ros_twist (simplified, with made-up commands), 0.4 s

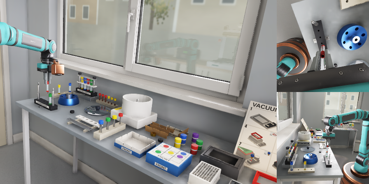R 658 160 164, 0 0 -100, 98 -20 0, 13. Camera -383 -913 533, 89 38 -26, 41 -90 10

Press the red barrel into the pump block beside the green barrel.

twist: {linear: {x: -0.008, y: -0.006, z: -0.071}, angular: {x: 0.00, y: 0.00, z: 0.00}}
gripper: {position: 0.000}
